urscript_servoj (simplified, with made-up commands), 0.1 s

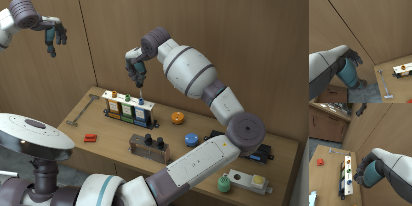R joints -40 126 101 107 100 -72 8, 722 -151 261, -1 0 -100, 67 74 -1, 13, tips 22 40 152, 33 72 154, 9 75 154. L joints 154 48 -83 103 84 -92 55, 741 178 375, 0 0 -100, -100 0 0, 64, tips 21 -16 153, 34 -100 155, 9 -100 155. Torso joints 278. Camera -487 -535 1301, 70 19 -68, 20 -98 -7
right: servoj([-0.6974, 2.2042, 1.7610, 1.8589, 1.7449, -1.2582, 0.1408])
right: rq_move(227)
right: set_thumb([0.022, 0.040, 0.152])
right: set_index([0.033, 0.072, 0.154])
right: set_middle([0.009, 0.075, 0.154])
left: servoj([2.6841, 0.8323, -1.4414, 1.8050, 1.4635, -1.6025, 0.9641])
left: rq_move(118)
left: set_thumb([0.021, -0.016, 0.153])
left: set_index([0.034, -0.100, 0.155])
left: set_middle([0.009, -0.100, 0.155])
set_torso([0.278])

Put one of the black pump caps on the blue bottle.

right: servoj([-0.7011, 2.2015, 1.7616, 1.8607, 1.7467, -1.2520, 0.1357])
right: rq_move(254)
right: set_thumb([0.024, 0.060, 0.145])
right: set_index([0.031, 0.062, 0.151])
right: set_middle([0.009, 0.064, 0.149])
left: rq_move(117)
left: set_thumb([0.021, -0.015, 0.153])
